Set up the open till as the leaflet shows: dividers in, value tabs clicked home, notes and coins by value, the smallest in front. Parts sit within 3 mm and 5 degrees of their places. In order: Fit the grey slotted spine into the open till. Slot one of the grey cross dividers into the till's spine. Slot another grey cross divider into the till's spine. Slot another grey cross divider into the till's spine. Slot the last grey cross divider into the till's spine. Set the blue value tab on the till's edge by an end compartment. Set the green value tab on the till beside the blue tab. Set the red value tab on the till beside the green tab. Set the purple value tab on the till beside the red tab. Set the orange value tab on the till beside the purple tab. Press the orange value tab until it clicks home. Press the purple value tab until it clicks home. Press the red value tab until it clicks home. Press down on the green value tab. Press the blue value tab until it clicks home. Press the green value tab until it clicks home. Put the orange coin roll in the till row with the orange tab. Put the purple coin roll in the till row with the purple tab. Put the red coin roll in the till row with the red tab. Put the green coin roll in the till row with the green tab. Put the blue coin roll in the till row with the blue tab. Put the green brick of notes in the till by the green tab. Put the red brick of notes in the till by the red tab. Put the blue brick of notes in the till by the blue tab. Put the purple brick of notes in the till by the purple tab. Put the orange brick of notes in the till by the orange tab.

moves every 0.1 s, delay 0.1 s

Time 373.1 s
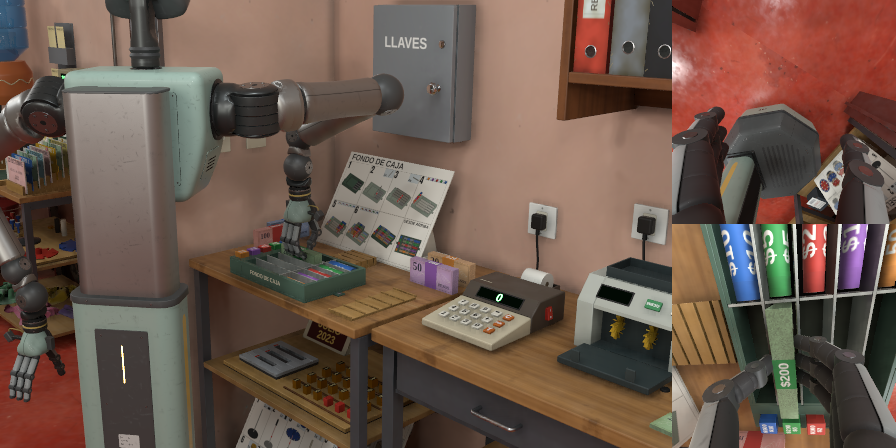C515 R479664779505600506424508436020t500481645i523518647m500518646r477519647e529556741 L310738730500600499540501592126t500576645i523426647m500426647r477426647e271600742

hold
Ri500501500m500501500r500501500
Rt500500499i500501500m500501500r500501500
Rt500498500i500502500m500502500r500502500
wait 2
R500496499i500501500
R500492499t500499500
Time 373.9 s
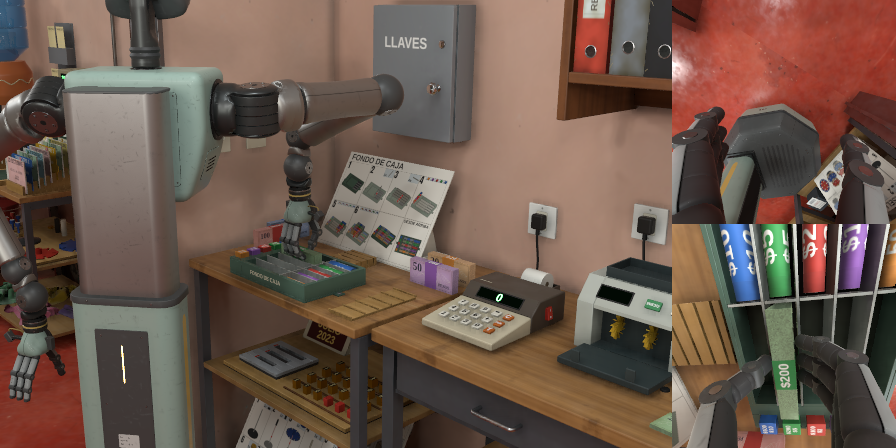C515 R479664779506600505424508435025t500479644i523521647m500522647r477522647e529556741 L310738730500600499540501592126t500576645i523426647m500426647r477426647e271600742

R500490499t500498500
R500491499
R500495499
R501498499
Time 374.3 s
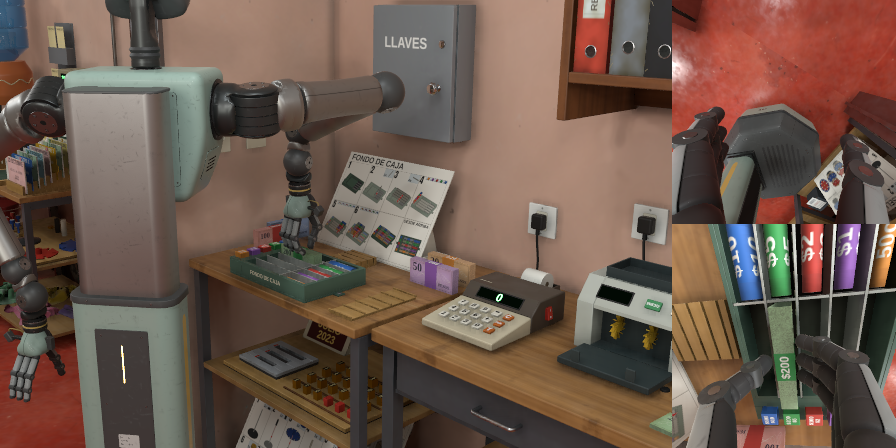C515 R479661779505600506424508436027t500477644i523522647m500522647r477522647e530555740 L310738730500600499540501592126t500576645i523426647m500426647r477426647e271600742

hold
hold
R500499499
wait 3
R496493508500498500500t500498501i500502500m500502500r500501500
R491487518500494501500
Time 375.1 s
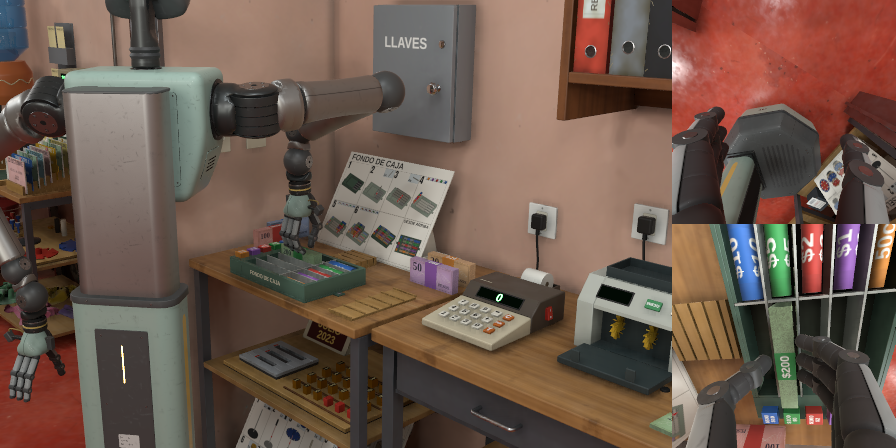C515 R479661779505600506424508436027t500477644i523522647m500522647r477522647e530554740 L310738730500600499540501592126t500576645i523426647m500426647r477426647e271600742

R485487530500483501500r500501500
R480491540499470501500t500499500
R477494549498459501500e469490534
R475496553498452501500e463489536
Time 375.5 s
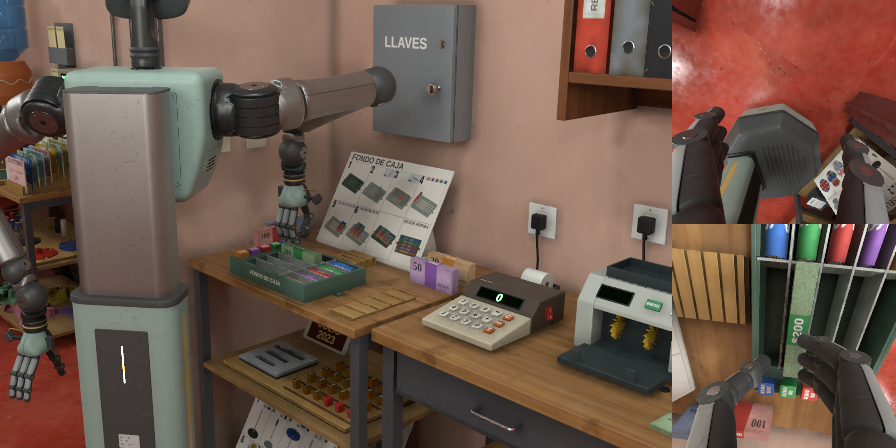C515 R474656789503600506437507422031t500475645i523524647m500523647r477523647e524552748 L310738730500600499540501592126t500576645i523426647m500426647r477426647e271600742

R474496555499449500500e456492537
R474497554499450500500e450493536
R475498552498451500500e447495533
R476499549499453499500
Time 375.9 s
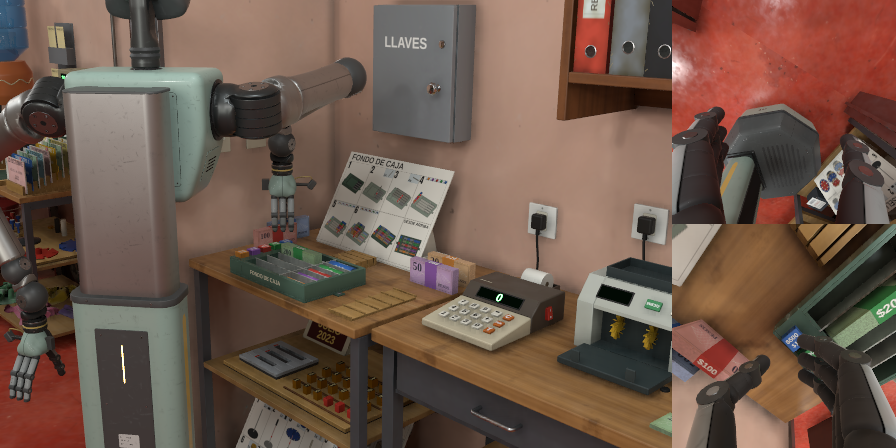C515 R462655815499600502514502401031t500475645i523524647m500524647r477523647e505547764 L310738730500600499540501592126t500576645i523426647m500426647r477426647e271600742

R479501543500466499500
R483503536500480500500
R490506523501490500500
R496507511501496500500
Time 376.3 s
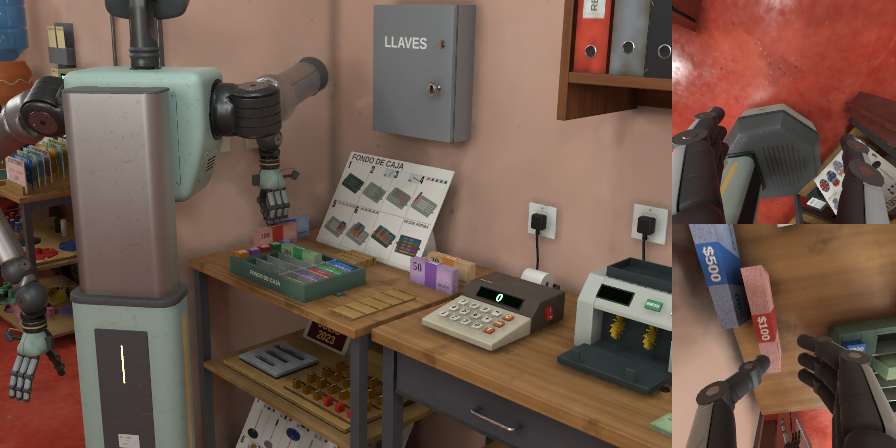C515 R452655833500600500560500420031t500475645i523524647m500524647r477523647e482549775 L310738730500600499540501592126t500576645i523426647m500426647r477426647e271600742

R499505503501499500500
hold
hold
R501499499
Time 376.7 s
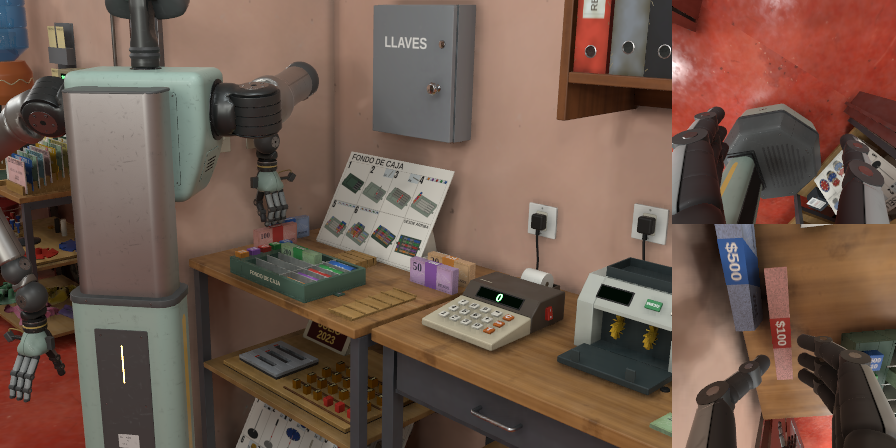C515 R450658838500600500565500424031t500475645i523524647m500524647r477523647e478551776 L310738730500600499540501592126t500576645i523426647m500426647r477426647e271600742

hold
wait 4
R501500498
hold
hold
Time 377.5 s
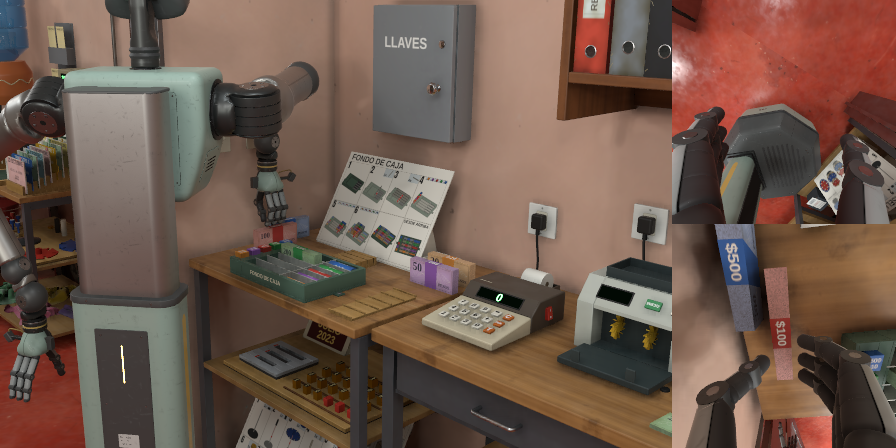C515 R450658838500600501564501424031t500475645i523524647m500524647r477523647e478551776 L310738730500600499540501592126t500576645i523426647m500426647r477426647e271600742

hold
R501506499
R502512500500501500500
R501515500e496517503
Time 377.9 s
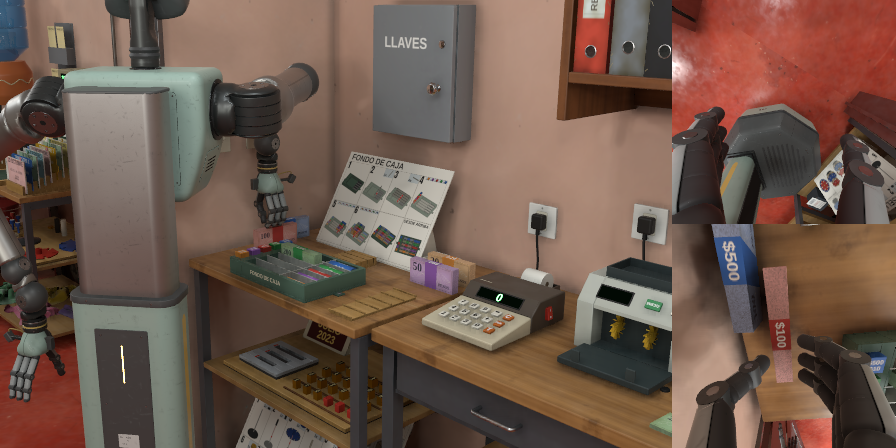C515 R450659838500600501564501423031t500475645i523524647m500524647r477523647e478552776 L310738730500600499540501592126t500576645i523426647m500426647r477426647e271600742

R500513499e497516502
R501507499e497510501
R501501499
hold
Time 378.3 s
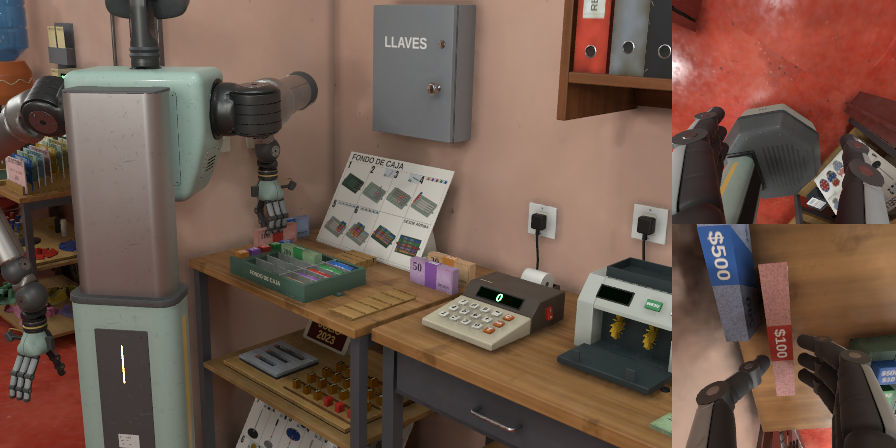C515 R451665839500600500564500423031t500475645i523524647m500524647r477523647e477557777 L310738730500600499540501592126t500576645i523426647m500426647r477426647e271600742

hold
Rt500502500i500497500m500498500r500498500
R501499500t500505500i500494500m500495500r500494500
Rt500505500
Rt500505500i500494500m500495500r500494500
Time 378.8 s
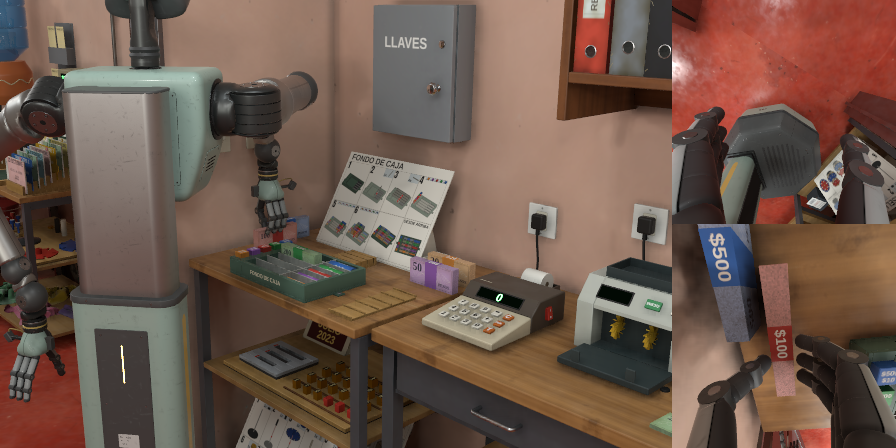C515 R451664839500600500564500423026t500477645i523520647m500521647r477520647e477557777 L310738730500600499540501592126t500576645i523426647m500426647r477426647e271600742

Rt500505500i500495500m500495500r500495500
R500498498t500501500i500499500m500495500r500499500
R499494497t500511496i500494497m500496498r500494497
R497488493t500520491i500490495m500492496r500489495
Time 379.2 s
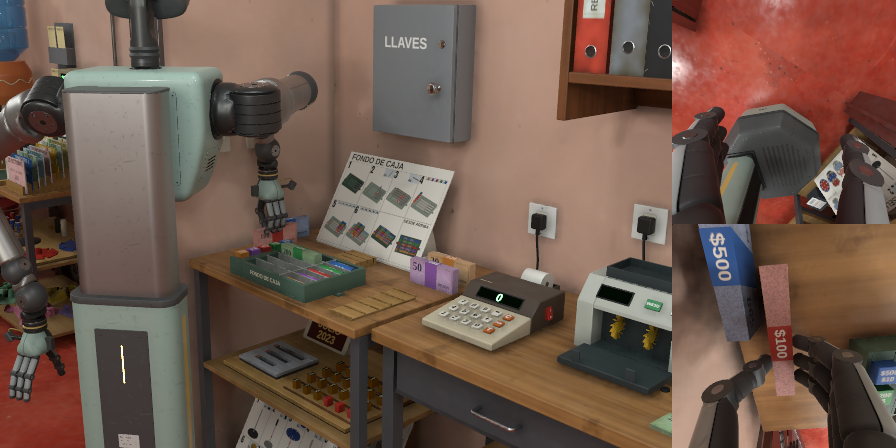C515 R450664839500600500564500423021t500478646i523518647m500517647r477518647e477557777 L310738730500600499540501592126t500576645i523426647m500426647r477426647e271600742

R488485480500499500500t500524489i500488495m500490496r500488495
R477485466t500522490i500489496
R470488457499499499500t500524489i500487496m500489496r500487496
R467491453
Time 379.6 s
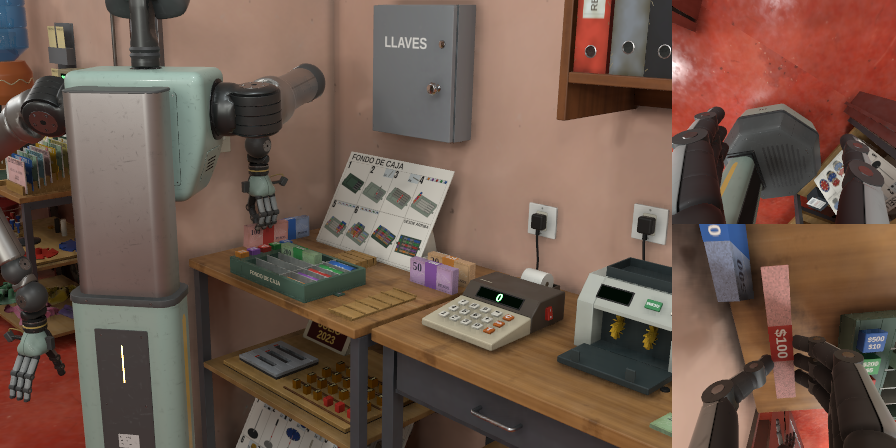C515 R443659829500600500565500424018t500481645i523517646m500517646r477516646e482552775 L310738730500600499540501592126t500576645i523426647m500426647r477426647e271600742

R468497455499499500500t500524489m500488496
R473501462499499500500
R484506476
R493508489
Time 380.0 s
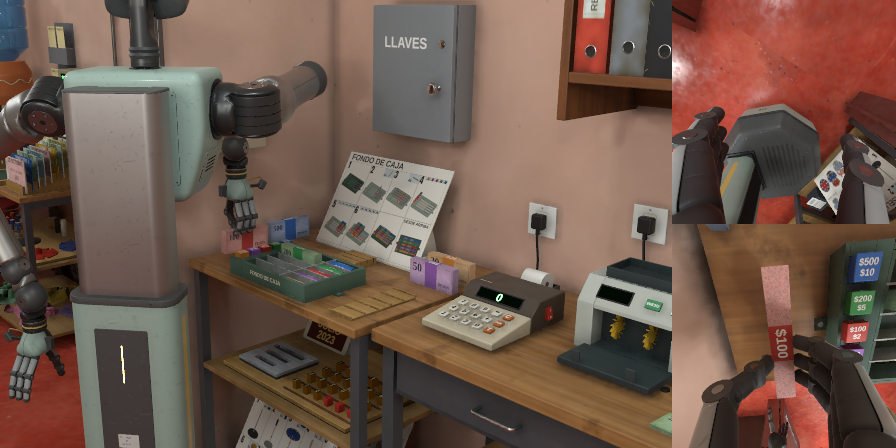C515 R431658812501600499566499424018t500481645i523517647m500517646r477517647e483551775 L310738730500600499540501592126t500576645i523426647m500426647r477426647e271600742

R499505496t500523490m500489496
hold
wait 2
Rt500522490r500488495
hold
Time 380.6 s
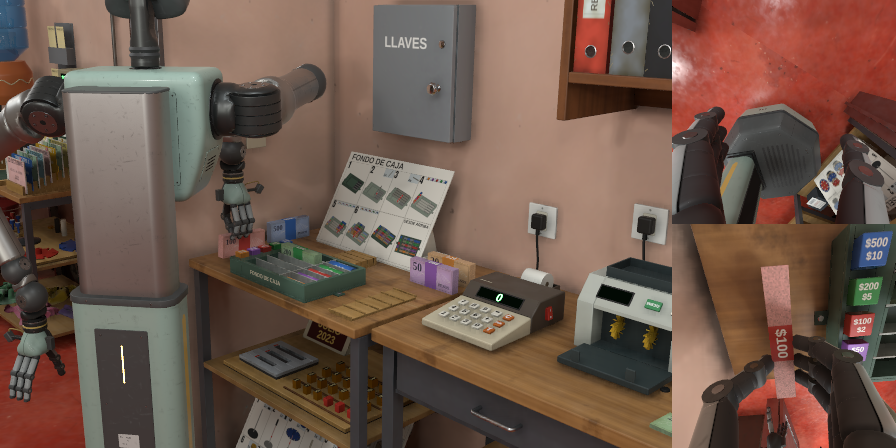C515 R429660810501600499566499425018t500481645i523517647m500517646r477517647e483552775 L310738730500600499540501592126t500576645i523426647m500426647r477426647e271600742

hold
hold
hold
R500501499501500498500
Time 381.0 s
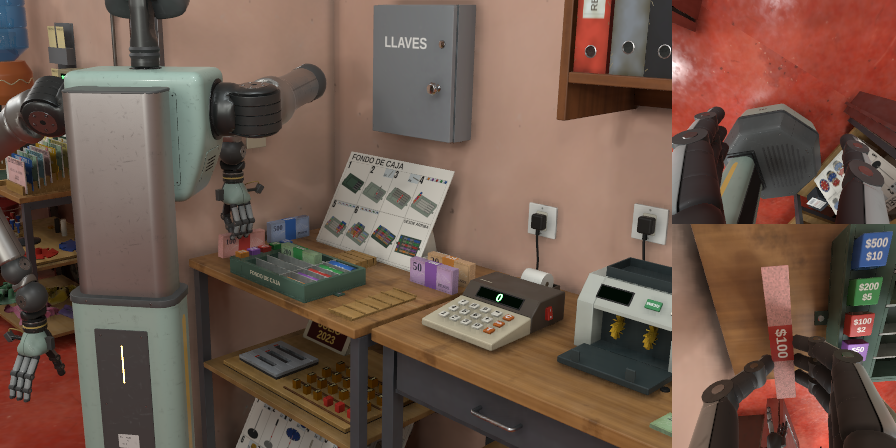C515 R429660810501600499566499425018t500481645i523517647m500517646r477517646e483552775 L310738730500600499540501592126t500576645i523426647m500426647r477426647e271600742

R500504500501500497500
R500505500501499496500
R501504500501499496500
R501504499501500497500
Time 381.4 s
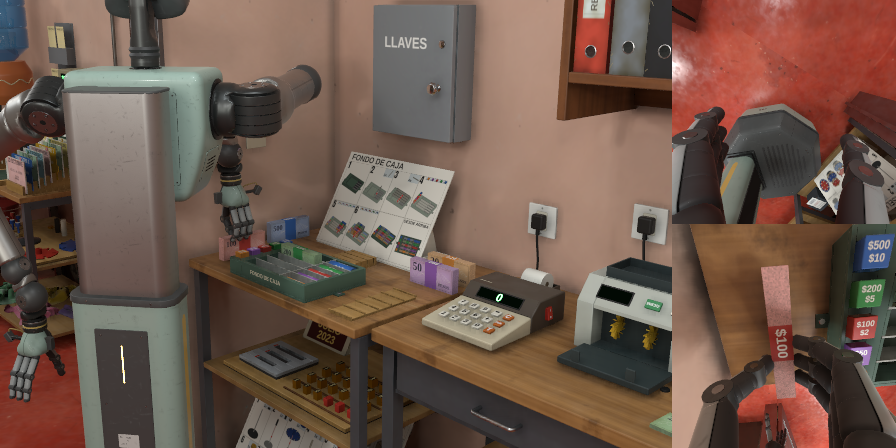C515 R429662810505600500566496425018t500481645i523517647m500517646r477517646e480553776 L310738730500600499540501592126t500576645i523426647m500426647r477426647e271600742

R501505499
R501505499
R501504498
R501498499
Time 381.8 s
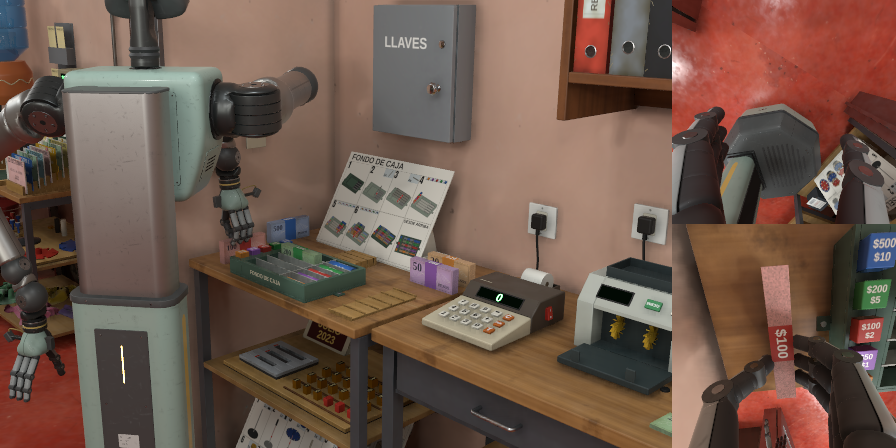C515 R429665810507600500566495425018t500481644i523517647m500517646r477517646e477555776 L310738730500600499540501592126t500576645i523426647m500426647r477426647e271600742

R501498499
R500499499
hold
hold
hold
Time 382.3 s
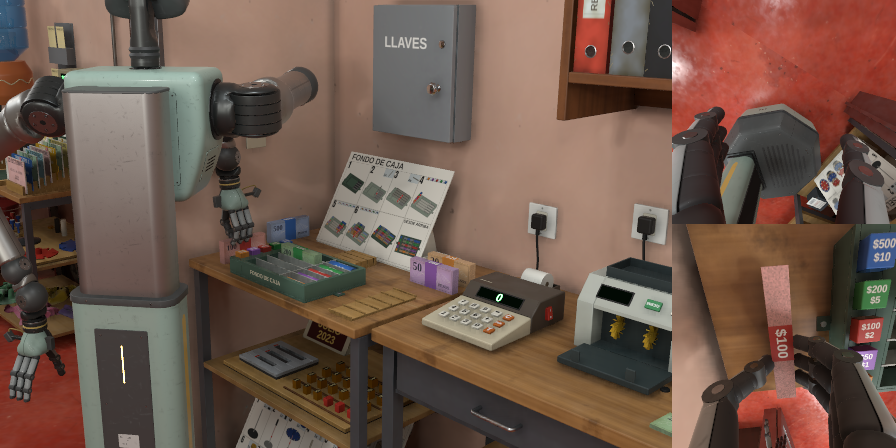C515 R429665810507600500566495425018t500481644i523517647m500517646r477517646e477555776 L310738730500600499540501592126t500576645i523426647m500426647r477426647e271600742

Rt500519492i500488496m500490497r500489497
Rt500508498i500495499m500496499r500495499
Rt500499500i500501500m500501500r500501500
hold
R501500499
Rt500500499i500501500m500501500r500501500
Rt500498500i500502500m500502500r500502500
Rt500496500i500504500m500504500r500504500
Rt500496500
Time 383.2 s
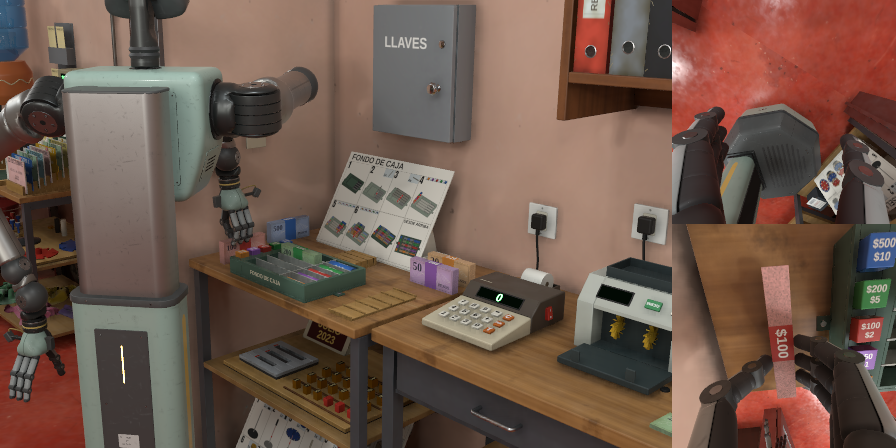C515 R429664810507600500566495425023t500479645i523519647m500519647r477519647e477555776 L310738730500600499540501592126t500576645i523426647m500426647r477426647e271600742

Rt500498500i500504500
Rt500499500
Ri500501499m500501500r500501500
hold
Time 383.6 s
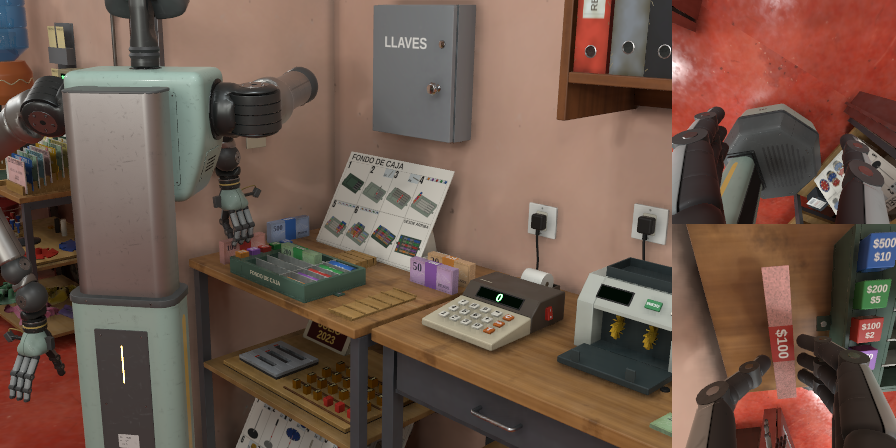C515 R429665810507600500566495425030t500475645i523524647m500523647r477523647e477555776 L310738730500600499540501592126t500576645i523426647m500426647r477426647e271600742

hold
R501491498500502500500
R501484498501508501500
R501485499502523501500
R501491500502539502500
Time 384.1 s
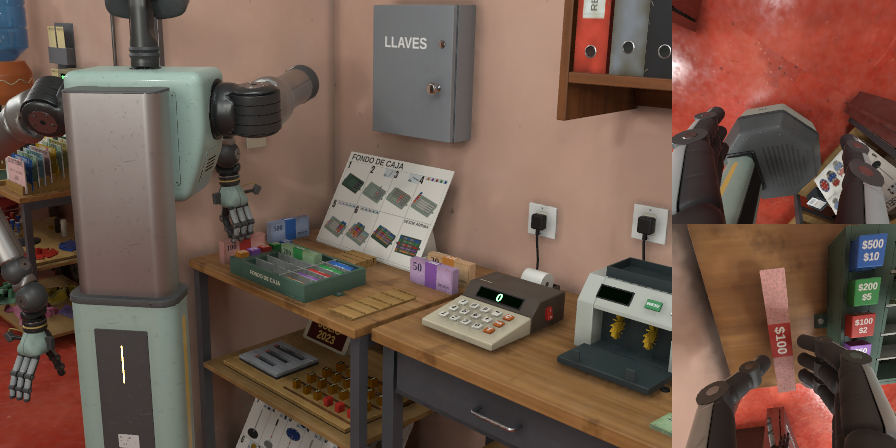C515 R429661810507600500562496421030t500475645i523524646m500523647r477523647e479553776 L310738730500600499540501592126t500576645i523426647m500426647r477426647e271600742

R501495500502546502500
R502495499503549502500e505501498
R501495499503550501500e503498499
R501495499503550500500e500497500
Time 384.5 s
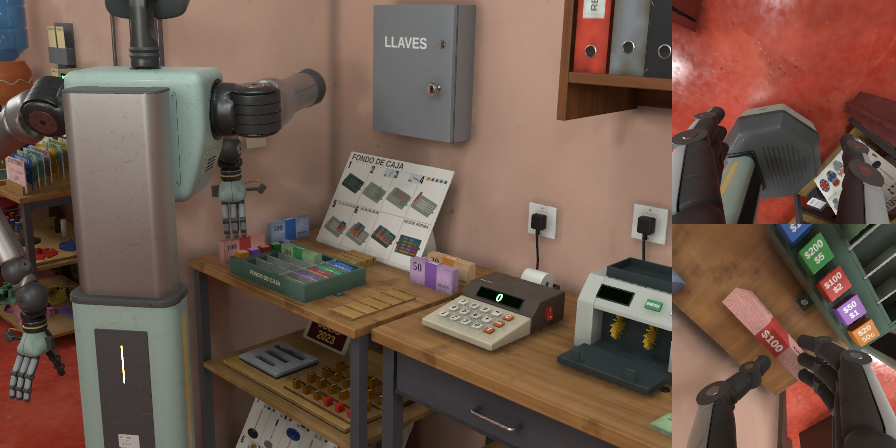C515 R429658810504600500501500400030t500475645i523524646m500523647r477523647e483555775 L310738730500600499540501592126t500576645i523426647m500426647r477426647e271600742

R502495500503550499500e497496501
R502494501504550499500e494491501
R502496501503550498500e492494502
R502497501503550498500e491495502
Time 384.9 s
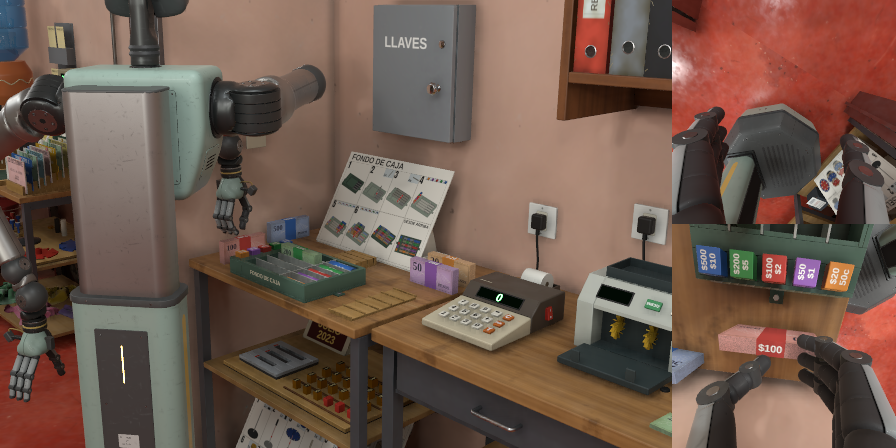C515 R429656811505600502432505427030t500475645i523524646m500523647r477523647e482552775 L310738730500600499540501592126t500576645i523426647m500426647r477426647e271600742

R502498502503550497500e487495503
R503500501502550497500e487499503
R502500500501549497500e486498503
R502501500500550497500e486501503
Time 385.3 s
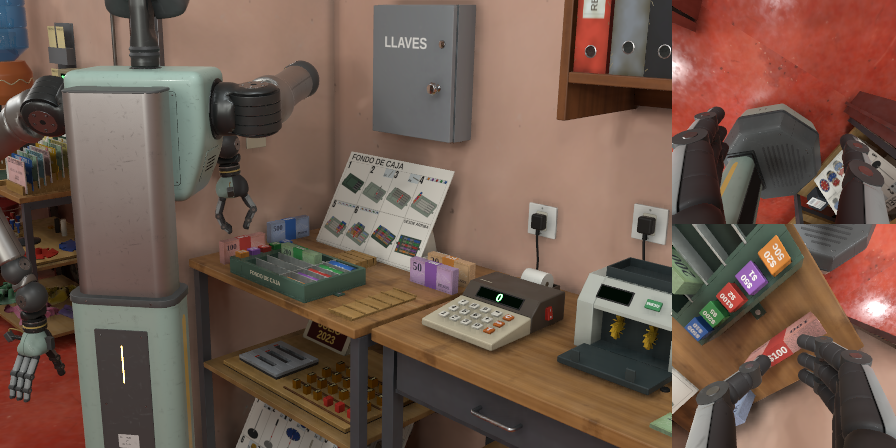C515 R430656812510600499401510494030t500475645i523524646m500523647r477523647e478551776 L310738730500600499540501592126t500576645i523426647m500426647r477426647e271600742

R501502500500549497500e486503503
R502504500500545497500
R501505500500532498500
R501506499499519499500
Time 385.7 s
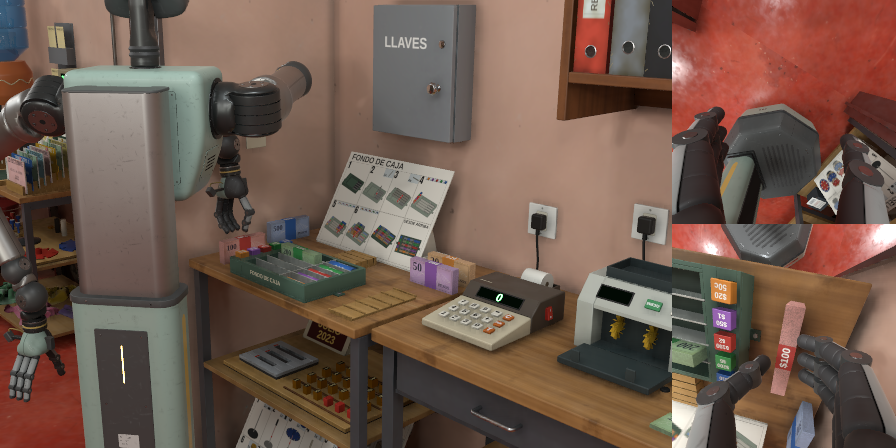C515 R430657812511599492418514556030t500475645i523524646m500523647r477523647e474552777 L310738730500600499540501592126t500576645i523426647m500426647r477426647e271600742

R501504498500509500500
hold
R501499499
R500499499500499500500
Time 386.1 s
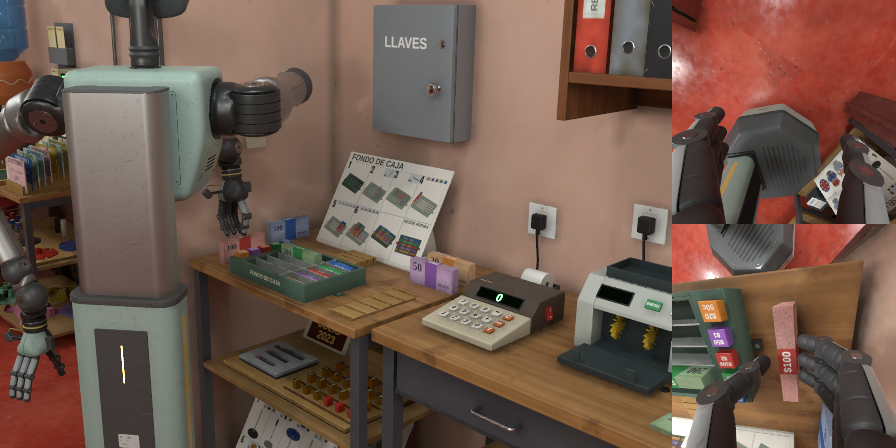C515 R431659812510599488435515575030t500475645i523524646m500523647r477523647e474555777 L310738730500600499540501592126t500576645i523426647m500426647r477426647e271600742

hold
hold
hold
R501506500e495501501
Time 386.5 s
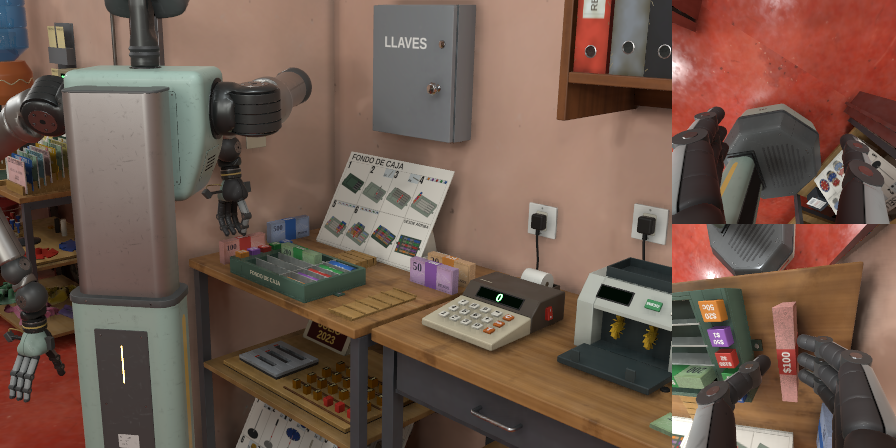C515 R430659812510599489435515574030t500475645i523524646m500523647r477523647e473555777 L310738730500600499540501592126t500576645i523426647m500426647r477426647e271600742

R501512501
R500513500
R500512499
R501507499
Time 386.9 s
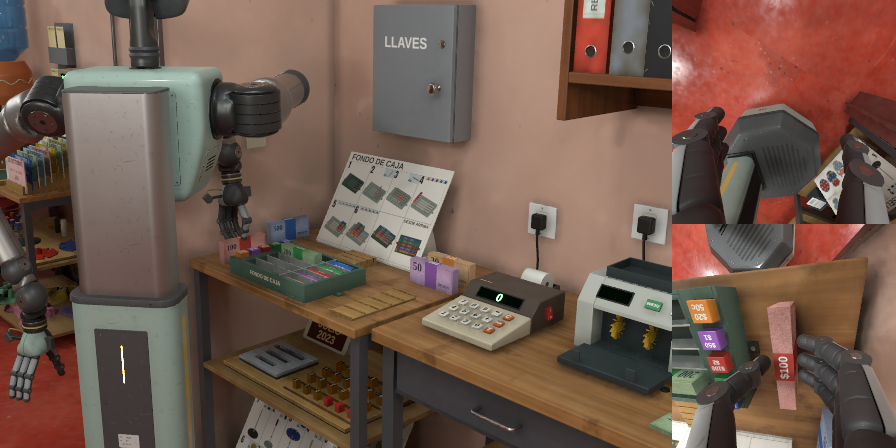C515 R430663813510599488435515574030t500475645i523524646m500523647r477523647e472557778 L310738730500600499540501592126t500576645i523426647m500426647r477426647e271600742

R501502499
hold
hold
R502499500t500501500i500499500m500498500r500498500
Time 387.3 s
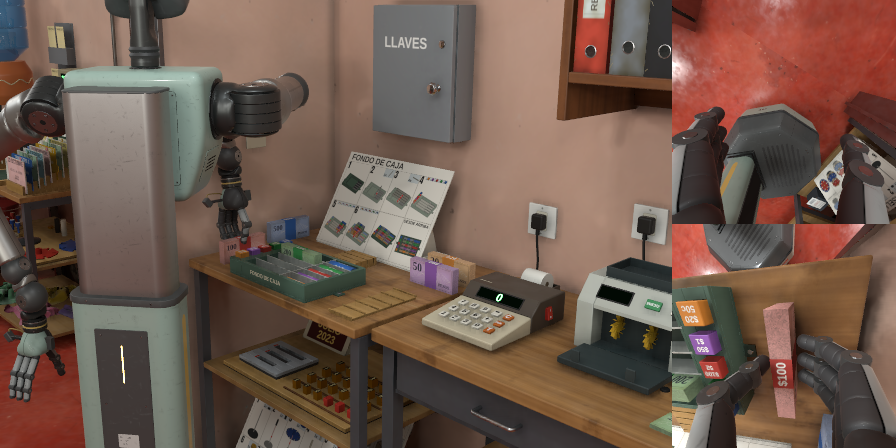C515 R430666812510599489435515574030t500475645i523524646m500523647r477523647e471558778 L310738730500600499540501592126t500576645i523426647m500426647r477426647e271600742

Rt500504500i500495500m500494500r500495500
R502499500i500492500r500495500
Rt500504500i500496500m500494500r500495500
Rt500499500i500496500m500495500r500495500
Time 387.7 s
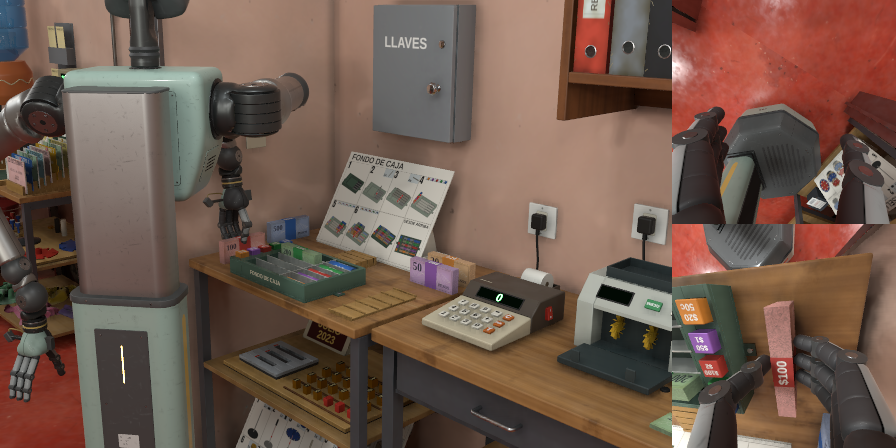C515 R431666813510599489435515574024t500478645i523520646m500519647r477520647e471558778 L310738730500600499540501592126t500576645i523426647m500426647r477426647e271600742

Rt500505499i500498500m500497499r500498499
Rt500516494i500493498m500493497r500493497
R501498498t500526488i500488495m500488495r500489495
R500493498500499500500t500527487i500486495m500486495r500487495
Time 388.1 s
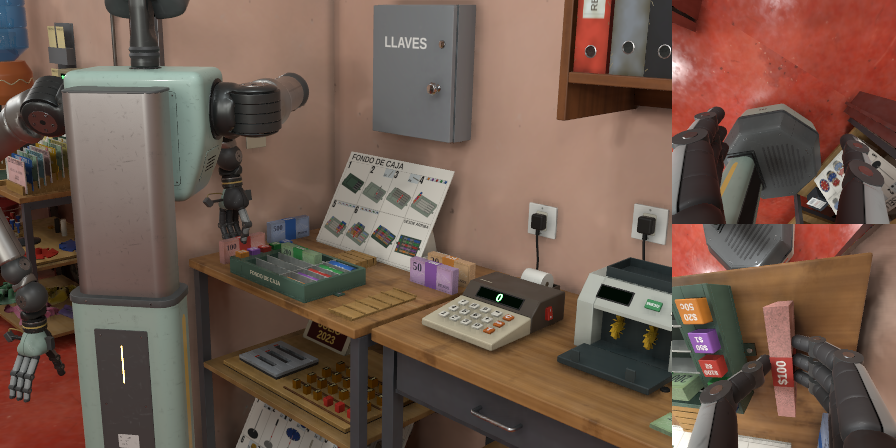C515 R431666813510599489435515574020t500479644i523517646m500517647r477517646e471558778 L310738730500600499540501592126t500576645i523426647m500426647r477426647e271600742

R500486497500497500500t500526487i500485494m500484494r500485494
R501473496500492500500t500525488e500477499
R504462494500486500500e500463497
R511454488500478499500e509455492
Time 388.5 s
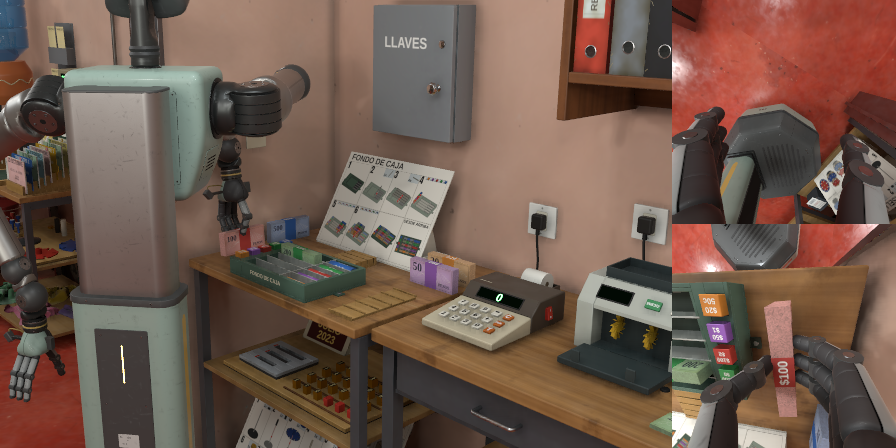C515 R431657812511599490428515568018t500481644i523517646m500517647r477517646e472553777 L310738730500600499540501592126t500576645i523426647m500426647r477426647e271600742

R519452479499469499500e519455487
R527459471499464499500e528460483
R534470465499462499500e535466479
R538482460499463499500e539474476
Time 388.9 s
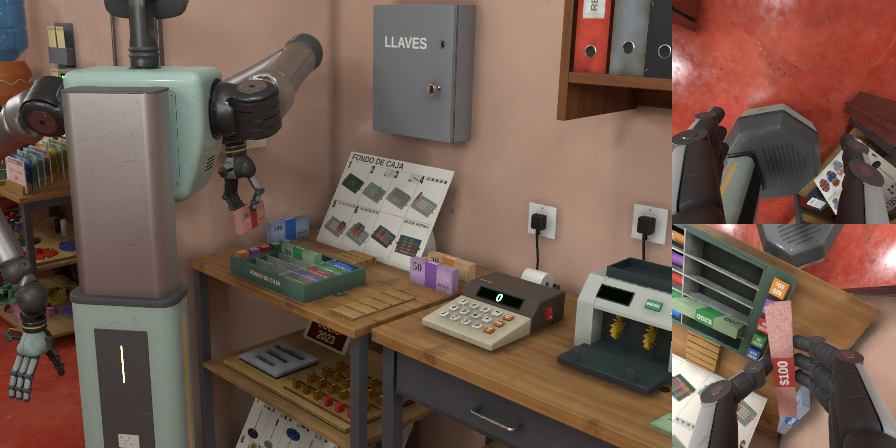C515 R440639802516599496405517527018t500481644i523517646m500517647r477517646e481534772 L310738730500600499540501592126t500576645i523426647m500426647r477426647e271600742

R540491458499466499500e540482475
R539498458499467499500e543493474
R539504458499466499500e545502473
R537511460499467500500e543507472
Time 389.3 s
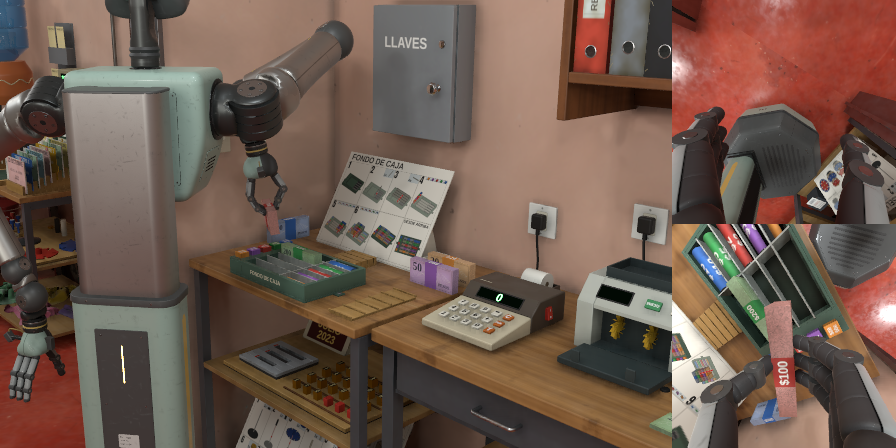C515 R457636785517598505405518475018t500481644i523517646m500517647r477517646e500526760 L310738730500600499540501592126t500576645i523426647m500426647r477426647e271600742

R533517465500471500500
R524525474500477500500
R515529483500484499500e522533493
R507523492500491499500e515533498
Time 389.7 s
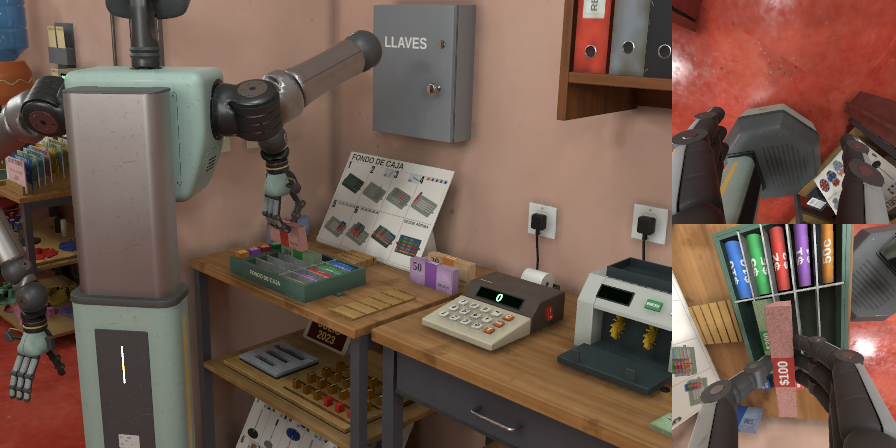C515 R469644773514598511421518442018t500481644i523517646m500517647r477517646e516531750 L310738730500600499540501592126t500576645i523426647m500426647r477426647e271600742

R502514497e508521500
R500506499500499500500
hold
hold
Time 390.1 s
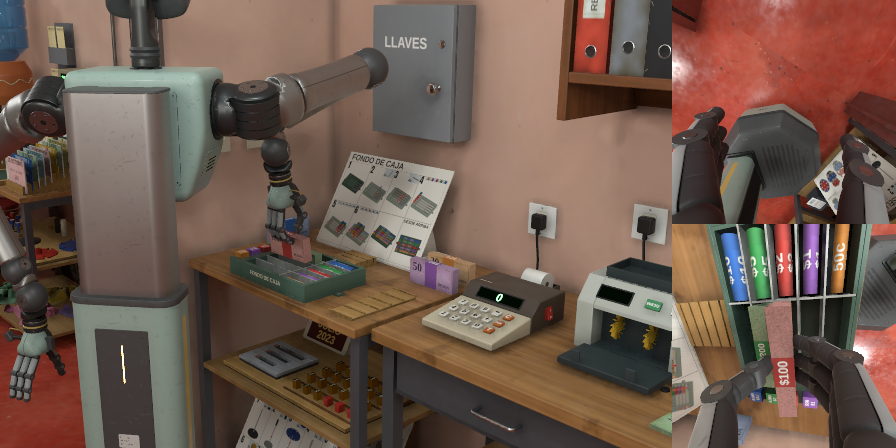C515 R470651771514598512426519435018t500481644i523517646m500517647r477517646e520541749 L310738730500600499540501592126t500576645i523426647m500426647r477426647e271600742

R500499499
hold
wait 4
R499499499
hold
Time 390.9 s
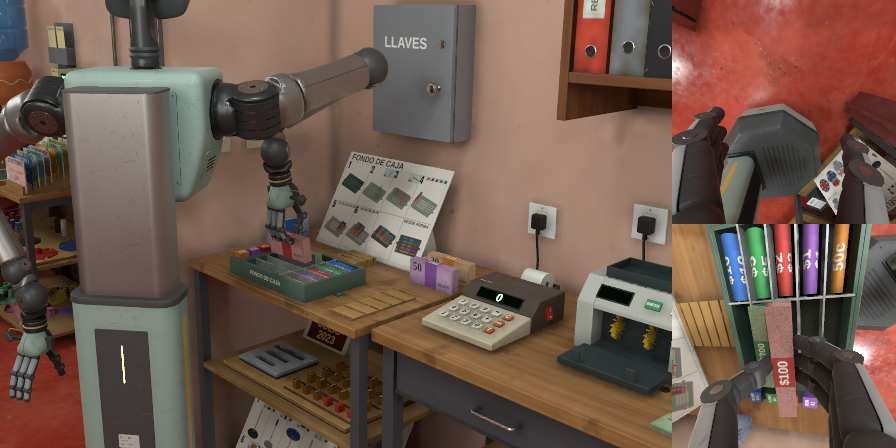C515 R470651771514598512426519435018t500481644i523517646m500517647r477517646e520541749 L310738730500600499540501592126t500576645i523426647m500426647r477426647e271600742

hold
hold
R500500500501500501500
R499502500t500524489i500484493m500483493
R499503500500500501500
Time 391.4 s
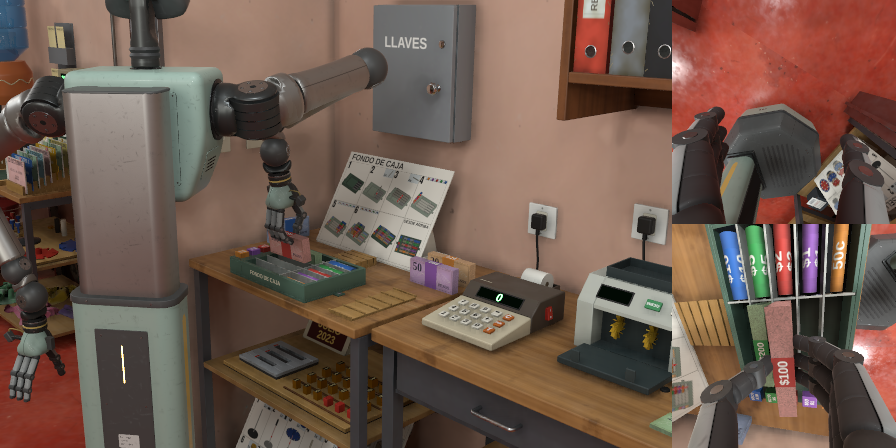C515 R470652771514598513426519435018t500481644i523517646m500517647r477517646e520541749 L310738730500600499540501592126t500576645i523426647m500426647r477426647e271600742

R499504500500501502500
R500504499
R501504499
R500504499
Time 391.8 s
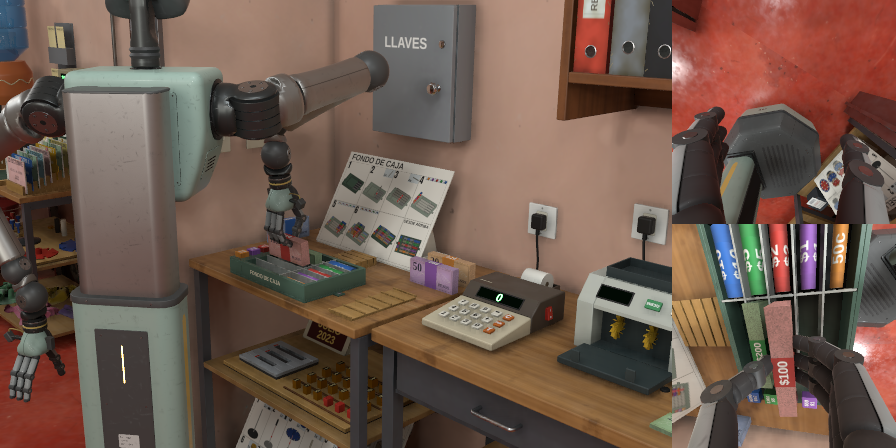C515 R470654772512598513425517436018t500481644i523517646m500517647r477517646e521543749 L310738730500600499540501592126t500576645i523426647m500426647r477426647e271600742

R500505499
R500505499
R500504499
R500504499e503510499
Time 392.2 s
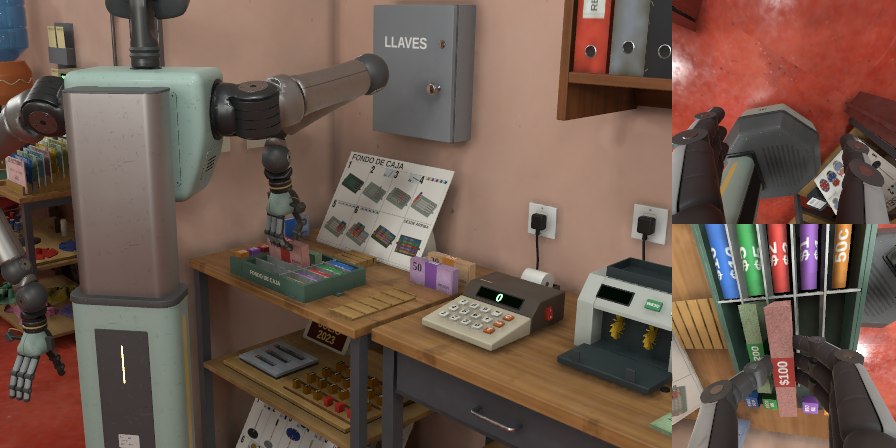C515 R470656772512598513425518436018t500481644i523517646m500517647r477517646e521545750 L310738730500600499540501592126t500576645i523426647m500426647r477426647e271600742

R500504499e503513499
R500504499e503511499
R500504500e500506501
R500505499
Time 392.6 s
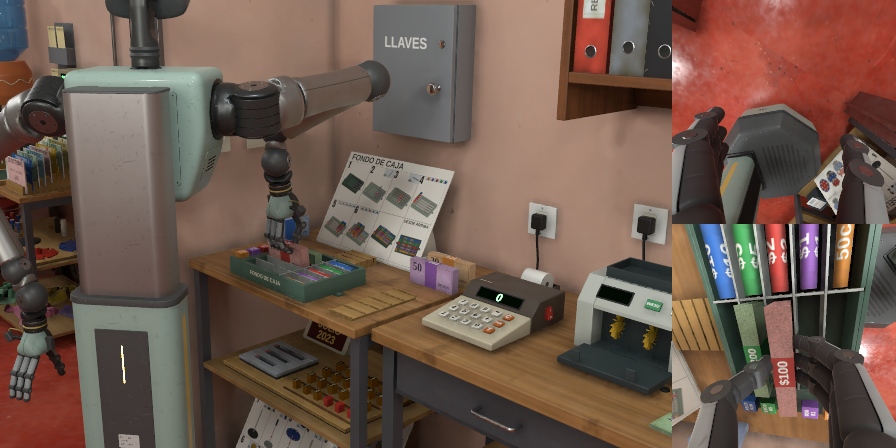C515 R469658772512598513425517436018t500481644i523517646m500517647r477517646e522549750 L310738730500600499540501592126t500576645i523426647m500426647r477426647e271600742

R500504499
R500504499
R501505499
R501505499
